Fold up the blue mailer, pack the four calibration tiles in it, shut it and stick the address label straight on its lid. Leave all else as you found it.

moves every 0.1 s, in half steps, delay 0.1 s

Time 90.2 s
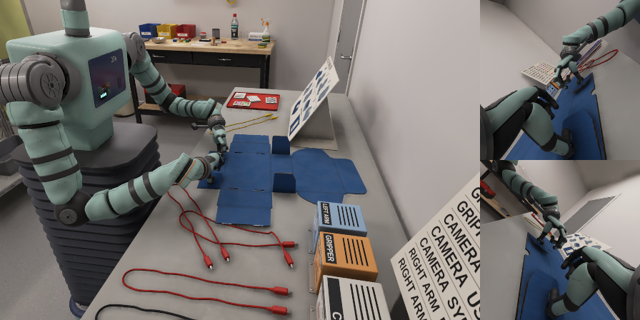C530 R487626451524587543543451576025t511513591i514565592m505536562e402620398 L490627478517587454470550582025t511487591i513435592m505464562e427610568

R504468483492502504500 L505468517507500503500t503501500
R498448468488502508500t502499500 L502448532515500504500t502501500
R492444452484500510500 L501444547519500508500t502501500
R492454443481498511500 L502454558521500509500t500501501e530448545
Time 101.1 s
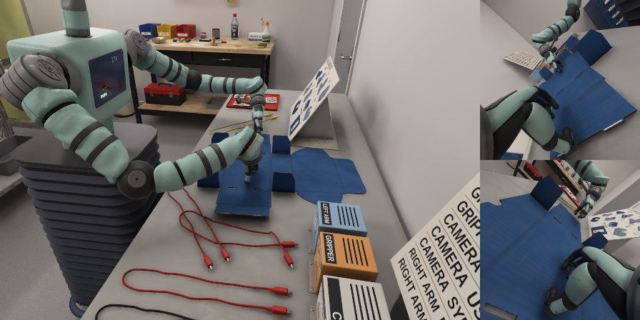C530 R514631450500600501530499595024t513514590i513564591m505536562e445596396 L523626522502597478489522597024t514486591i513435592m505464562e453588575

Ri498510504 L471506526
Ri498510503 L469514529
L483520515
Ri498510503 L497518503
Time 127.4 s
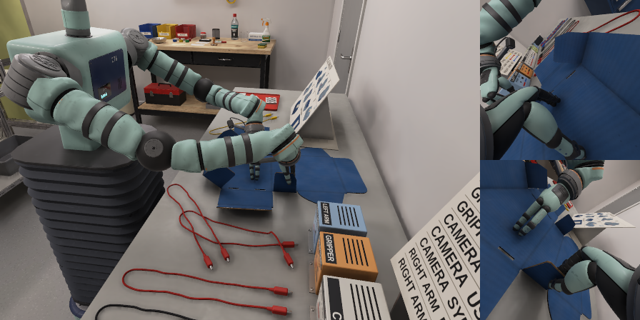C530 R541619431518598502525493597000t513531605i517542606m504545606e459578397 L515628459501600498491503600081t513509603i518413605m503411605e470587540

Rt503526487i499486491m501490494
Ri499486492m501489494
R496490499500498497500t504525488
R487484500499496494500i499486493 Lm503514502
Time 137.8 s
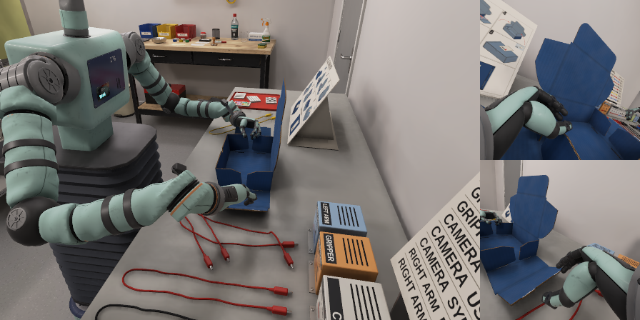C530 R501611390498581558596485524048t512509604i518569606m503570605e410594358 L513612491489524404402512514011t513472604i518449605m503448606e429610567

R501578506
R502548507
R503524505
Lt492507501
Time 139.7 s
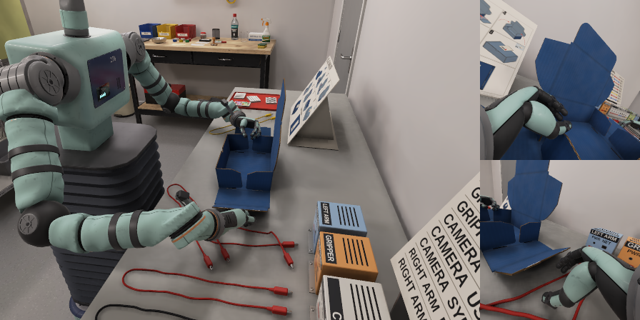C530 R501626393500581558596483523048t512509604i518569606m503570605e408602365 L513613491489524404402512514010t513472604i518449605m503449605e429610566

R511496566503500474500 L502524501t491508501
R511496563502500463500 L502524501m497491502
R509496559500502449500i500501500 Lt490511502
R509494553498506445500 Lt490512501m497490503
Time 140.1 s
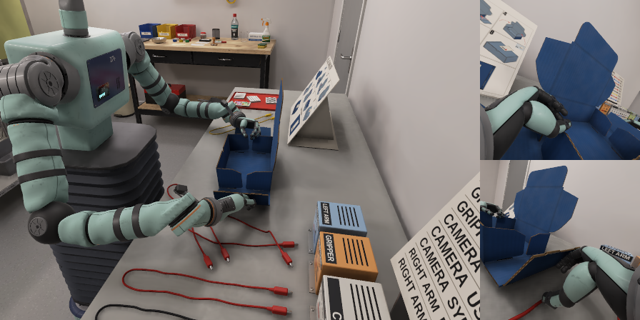C530 R503625406519578560590462522048t513510604i517569606m503570605e404610375 L513613491490524403402513513006t514469604i518449605m504451604e429610566

R510494549497506449500t500499501i501502500
R513488538496500463500t500498501i502502500 Lt490512500m496489503
R513478528496492479500i502502500 Lt489513501m496489503
R513466526494480488500 Lt489514501m496488503
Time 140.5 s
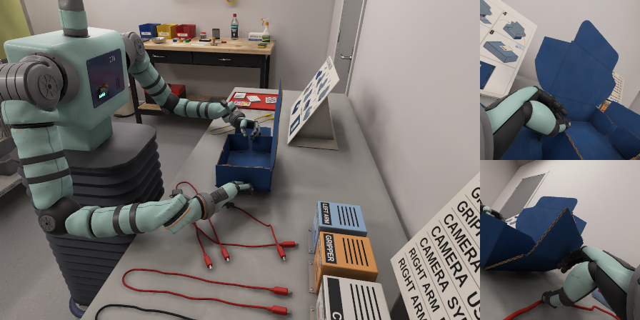C530 R505622415547567557571433521048t513509605i517569605m503570605e399618390 L513613491490524403402513513006t514469604i518449605m504451604e429610566

R514460527492470491500 L503522497t489514501
R518462535488464493500t500501500
R520464542482462493500i501502500e564474477 Lt489514501m496487504
R521470548479460494500
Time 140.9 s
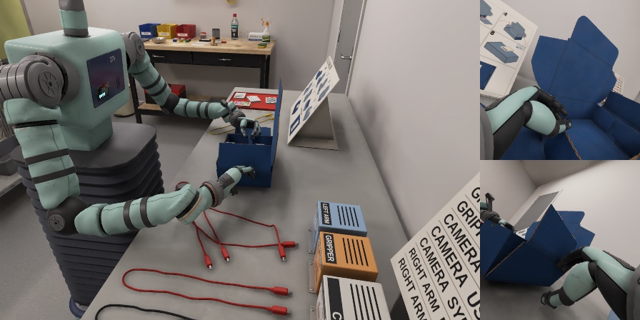C530 R507614422541567562559429538049t513508605i518570605m503570605e407615386 L513613491490524403402513513007t514470604i518449605m503451605e429610566

R521480550478458495500i501502500 Lt488515500m496487503
R521490550474460497500 Lm496487503
R521502553469460501500i502508501
R521514548463466504500i502512501 Lt488514500
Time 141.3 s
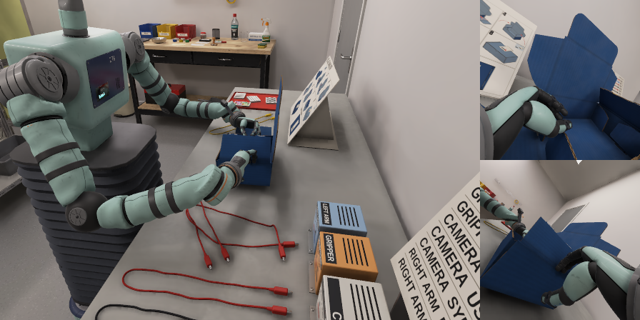C530 R510610431526576560540435565044t513509605i517562604m503569605e422607382 L513613490490524404402513513010t514471604i518449605m503448606e429610566

R517522537457474506500i502513501 Lm497493501
R508524525451482510500i502513500 Lt488508499m497497500
R504526514450488511500i500505500m500498500 Lt500498500m500504499
R502530504464492510500t500504499i498497501m500495500 Lt507491500m503509498
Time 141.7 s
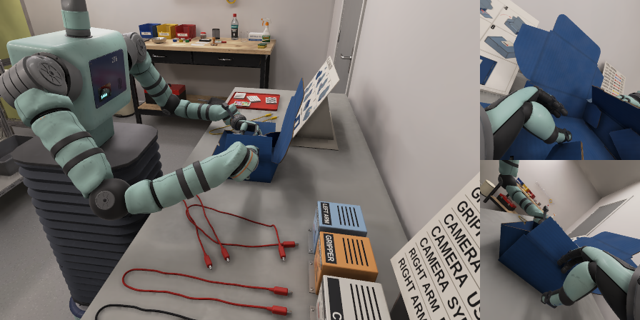C530 R513614438511592538526460588054t513509605i520582604m503570605e436598381 L514616491489524404402511514027t503484605i518449605m500438608e429611565

R504530495483494505500i498490503 Lt509490500m503509497
R505530491493496502500i498486505m500495500 Lt507492500m502506498
R503530487t500504500i498484506m500495500
R500530487i497483507m500495500
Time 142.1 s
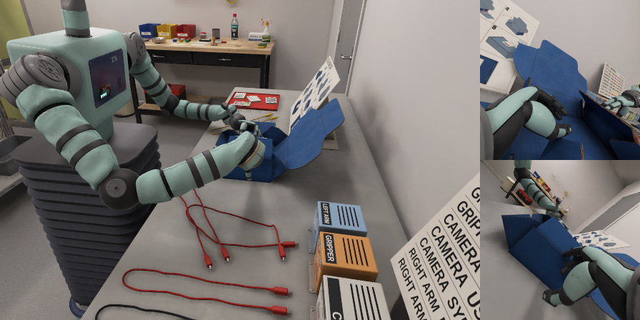C530 R514617438506596526522473594058t513513604i520601598m503565605e441594382 L513616491489524403402511514014t511475605i518449605m503448605e428611565

R499530489m500495500 Lm500501500
R499530489t500502500i497479510m500495500
R498530486t500502500i497481510m500495500
R498530486m500495500
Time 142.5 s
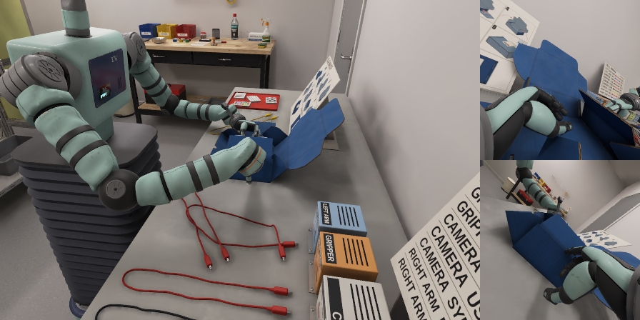C530 R514620437506596527522472594056t513516604i521609593m503559605e440595383 L513616491489524403402511514011t513473605i518449605m503449605e428611565

R500528484t500502500m500495500
R500528484m500495500
R500528484m500495500
R498528486t500498500m500495500
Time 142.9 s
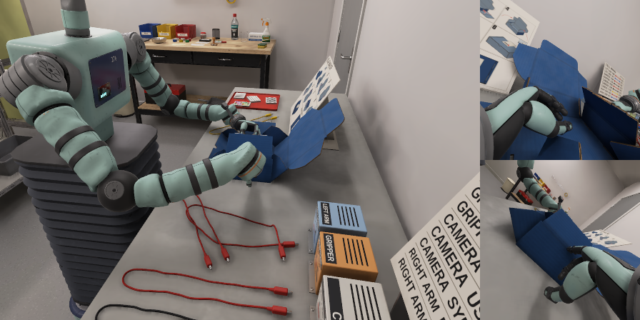C530 R514622436507596528522472593054t513518604i522615588m503553605e440595382 L513616491489524403402511514011t513472605i518449605m503449605e429611565

R498528486t500496500m500495500 Lt500500499
R498526486m500495500
R500526487t500497500m500495500
R499526489t500499500m500499499
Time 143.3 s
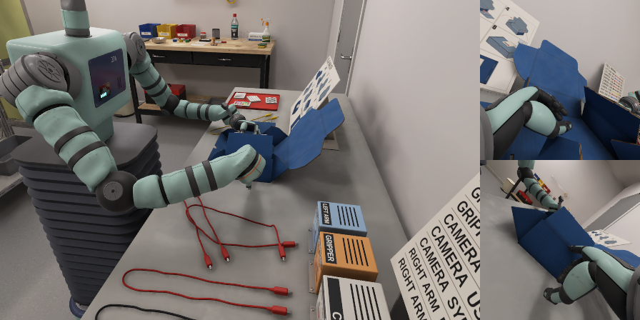C530 R514623435507596528522471593054t513515604i522617585m503547605e439596382 L513616491489524403402511514010t513472604i518449605m503449605e429611565

R499526489t500506500i496468521m500499499
R500528490t500506499
R500530490 Lt499501501
R500534490
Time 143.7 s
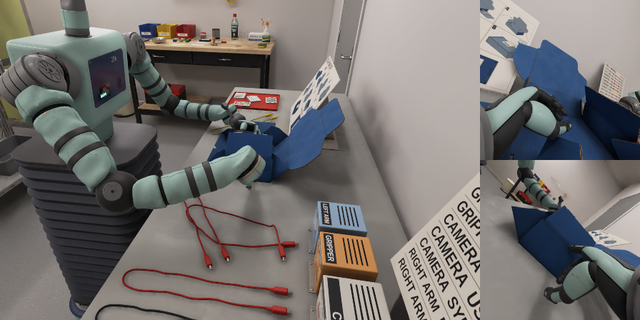C530 R514623435507596529522471593051t513518604i522618585m503544605e439596382 L513616491489524403402511514010t513472604i518449605m503449605e429611565

R499542489 Lt499501501
R499546489
R499546489i496466523 Lt499501500
R500542487
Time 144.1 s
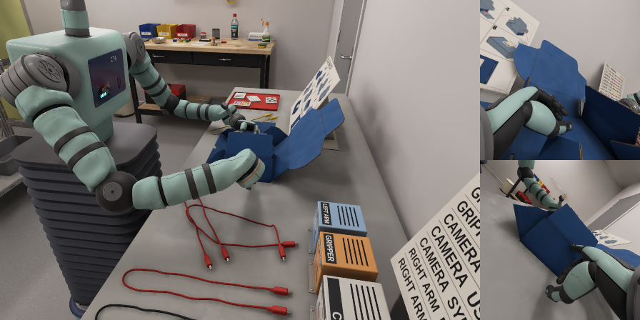C530 R514625435507595530522470593051t513520603i522623579m503544604e439597383 L513616491489524403402511514011t513473605i518449605m503449605e429611565

R500536487
Ri496462529
hold
hold
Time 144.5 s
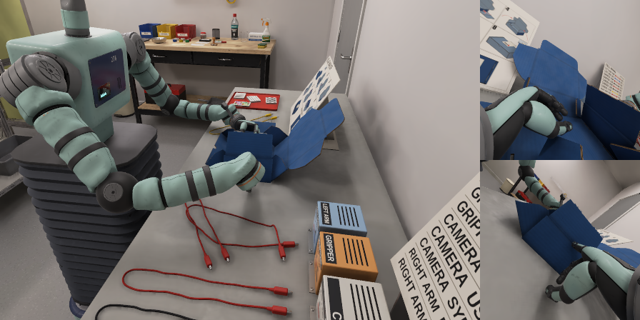C530 R514627435507595529522470593052t513520603i522625575m503544604e439597383 L513616491489524403402511514011t512473605i518449605m503449605e429611565

Lt500499500
hold
L504500495
L505500494
hold
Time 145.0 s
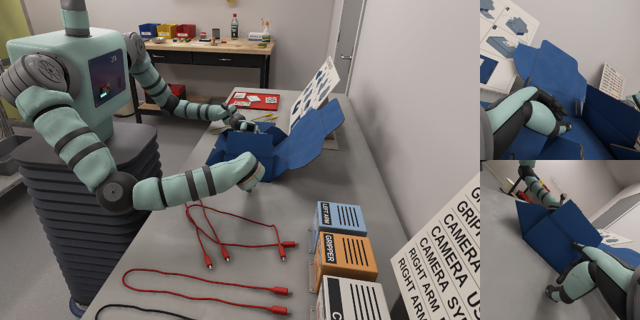C530 R514627435507595529522470593052t513520603i522625575m503544604e439597383 L513616491489524403402511514010t513472605i518449605m503449605e429611565

hold
hold
hold
R498538480481502505500
R496546476475502506500
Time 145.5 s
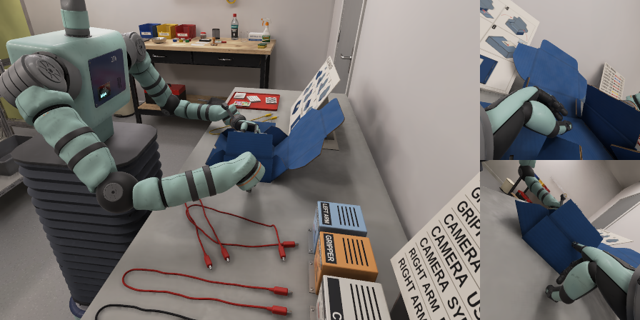C530 R514627435507595529522470593052t513520603i522626574m503544604e439597383 L514616491489523403402511514010t513472605i518449605m503449605e429611564

R495544478477502507500
R497540482t500499501i496456537m500498500
Rt501499501
R498538486t501500501i496454540m501497499 Lt500501500
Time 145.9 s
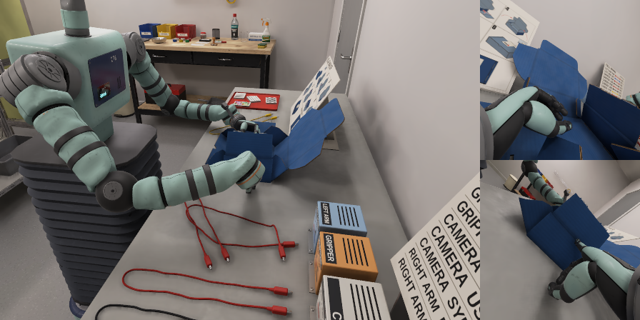C530 R513628433506597524522475594049t513526602i522631565m503543605e439596383 L514616491489523403402511514010t513472605i518449605m503449605e429611564

Rt501501501i496453541m501497499
Rt501501501
Rt501502500i495452542m500498499
Ri495451542m500498499
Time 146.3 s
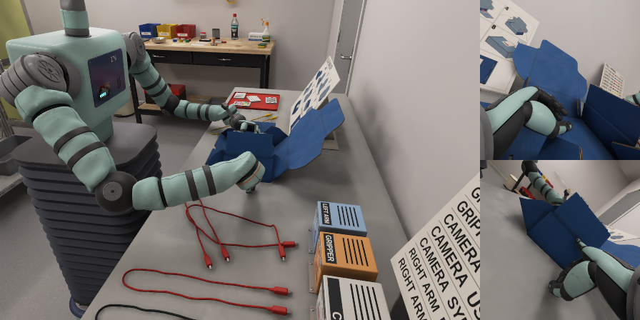C530 R513628433506597524523476594044t513529602i522631564m504540604e439596383 L514616491489524403402511514011t513472605i518449605m503449605e429611564

hold
R499536489m500499500
R499536489t500499501
R499538489
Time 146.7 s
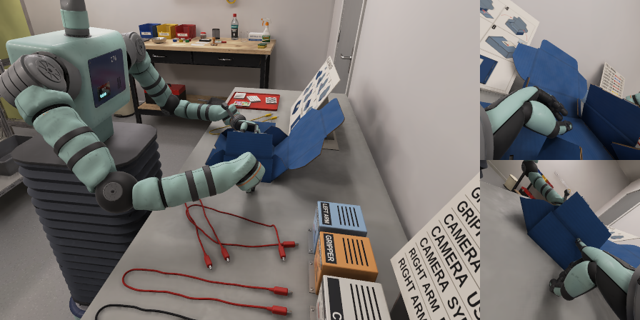C530 R513629433506597524522475594042t514531601i522631563m504539603e439596383 L514616491489524403402511514011t513472605i518449605m503449605e429611564

Rt500498501
hold
hold
Lt500500499
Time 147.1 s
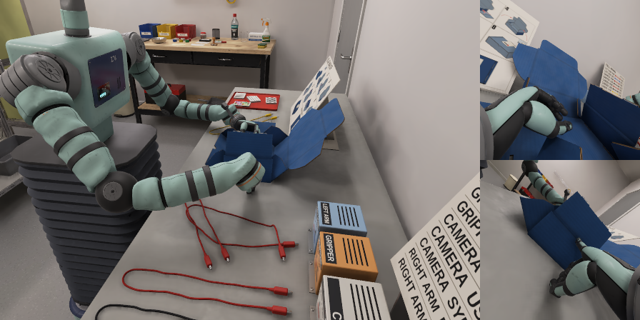C530 R513629433506597524522475594041t513531601i522632562m504539603e439596383 L514616491489524403402511514011t513472605i518449605m503449605e429611564

hold
hold
Lt499501500
hold
Lt499501501
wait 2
Lt499501500
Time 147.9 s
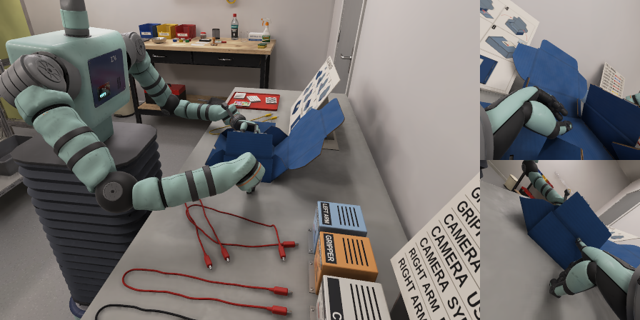C530 R513629433506597524522475594041t513531601i522632562m504539603e439596383 L514616491489524403402511514011t513472605i518449605m503449605e429611565

hold
Lt499500500
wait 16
Lt501500500
hold
hold
hold
hold
hold
hold
hold
hold
hold
hold
hold
hold
hold
hold
hold
R498520486m500504500 L504490495t500501500i500499500m500499500
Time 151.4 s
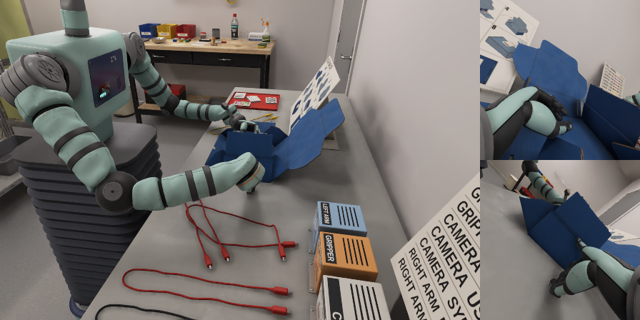C530 R513629433506597524522475594041t513531601i522632563m504539603e439596383 L514616491489523403402511514011t513472605i518449605m503449605e429611564

R496502479487502503500t500499501i496450544m500516501 L504476495503504497500t500502500i500497500m500497500
R490482464497502500500t501508497i496448543m500517500 L502460494515518484500t500508500i500492500m500492500
R480470448507504498500t501512495i496447540m500511499 L503448493530532473500t500513500i500487500m500487500
R477456448515504497500i497453523m500504499 L503446484535538466500t500517500i500484500m500484500
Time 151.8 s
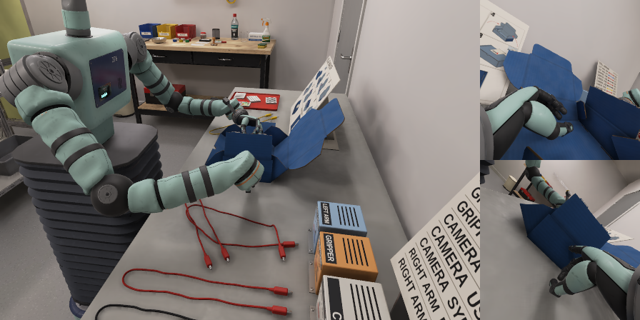C530 R512625428506596526523473594030t514534601i519600599m504553603e437596379 L514610490483532407404517524020t513477605i518444605m503444605e432609567

R478440454519502495500t500505498i499477503e473498470 L499448479535538466500t500518500i500482500m500482500
R478436457519500495500t498474507i500509498m499510503e480496474 L499460476536538465500t500519500i500482500m500482500
R481436459519498495500t498473507i500511497 L501472470536540465500t500519499i500482499m500482500
R486436463521496496500i500507497 L503482461535540466500
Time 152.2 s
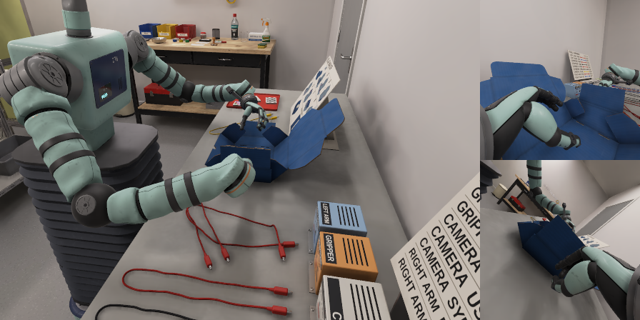C530 R508612418510591539522460589024t513530602i518574608m504559604e431596372 L514602486471562427423530556064t513499605i518422606m503422606e447598570

R490434471521496496500 L502486456535540466500
R495432493515498497500i500493499 L502490450536538465500
R496434517508498499500i500491500 L500494446536538465500
R499450527i500490500 L500494446536538465500
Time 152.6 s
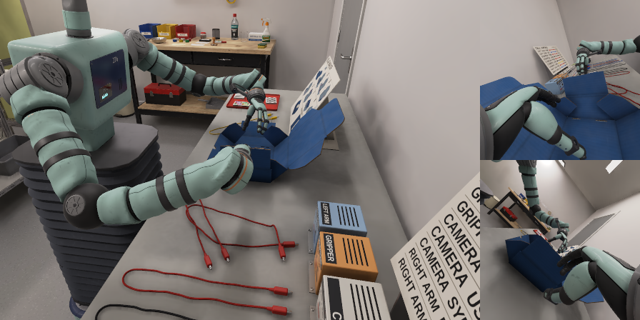C530 R507598415512586550519448583041t512515604i518573606m503564606e430592367 L516601477472585456452527583081t513509604i518413605m503413606e462588563

R499468527t501511498i500497500m501496499 L500494446536538465500
R497484516t501500500i500499500m501500500 L500494446536538465500
Rt500498500i500498500 L499494448535538466500
Rm500502500 L498496458526530474500
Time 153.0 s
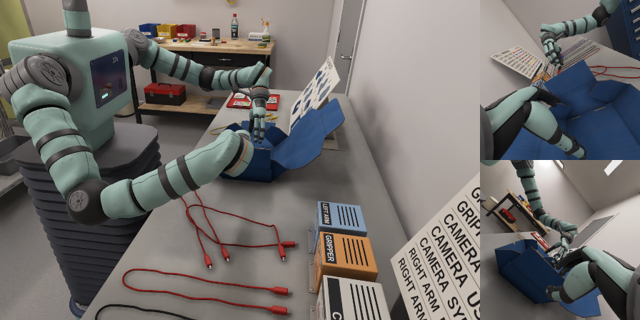C530 R507592419511585551519448583034t513519604i518567606m504563605e432590367 L516601466488598487484511598081t513509604i518413605m503413605e473579550

L497496472517518483500
L497496487509510489500
R499498504 L497496497
hold
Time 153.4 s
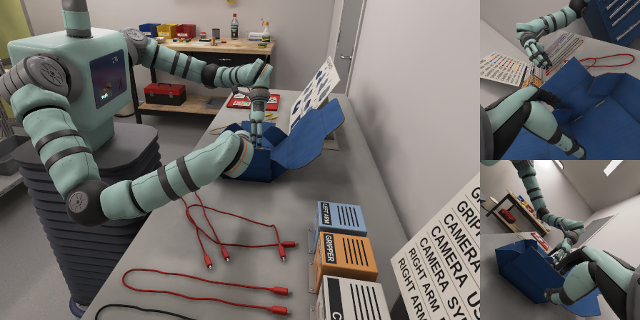C530 R507592419511585551519448583037t513515604i517564606m504564605e432590367 L517601460499600500498500600081t513509604i518413605m503413605e477573541

L497500503500500500500
hold
L497498500
hold
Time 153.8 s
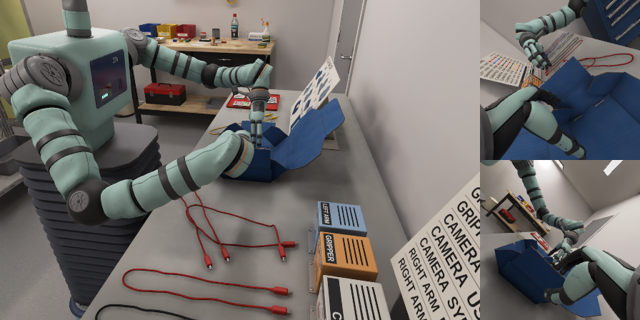C530 R507593419511585551519448583037t513515604i517564606m504564605e432590367 L517601461499600500498500600081t513509604i518413605m503413605e477573541

hold
R496496502 L496496505
R493496502 L495496506
R493496502 L495496506
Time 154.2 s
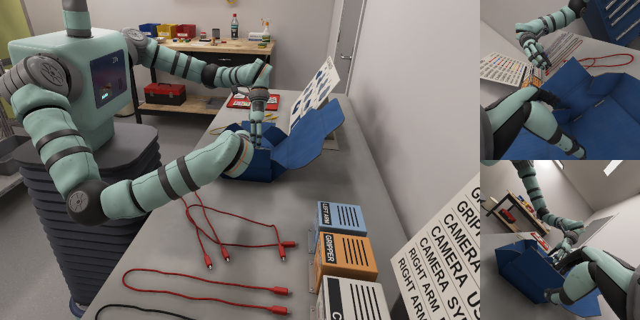C530 R506592419511585551519448583037t513515604i517564606m504564605e432590367 L517601461499600500498500600081t513509604i518413605m503413605e477573541

hold
hold
R500490513492500501500t500501500i500497499m500499500
R503484528483498502500t500505500i500494499m500495500
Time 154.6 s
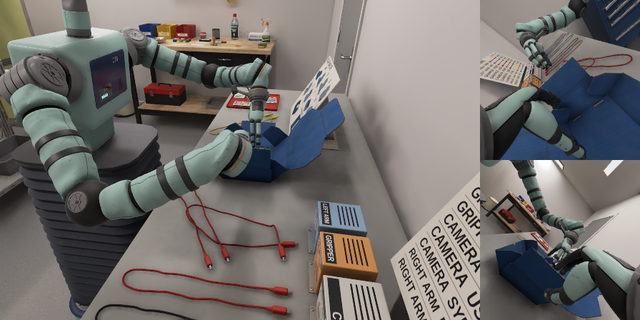C530 R506592420511586550519448583037t513515604i517564606m504564605e431590367 L516600461499600500498500600081t513509604i518413605m503413605e477573542

R505476542473498504500i500494500
R506474553467498506500t500504500m500495500
R505484558467496506500t500504500i500497500m500496500
R504502552469496506500m500499500
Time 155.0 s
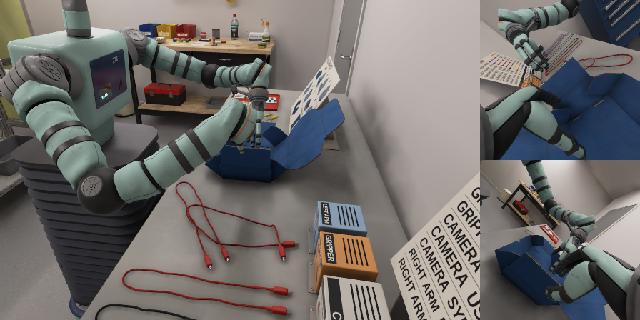C530 R507588429507595532519468593027t513519604i517558605m504559605e439583368 L516600461499600500498500600081t513509604i518413605m503413605e477573542

R503526538482498503500t501514497i500491498m500496499
R501544521t500501500i500499500m500499500
R498540512t501510498i500493499m500495499
R498526506t500495501i500504501m500501500
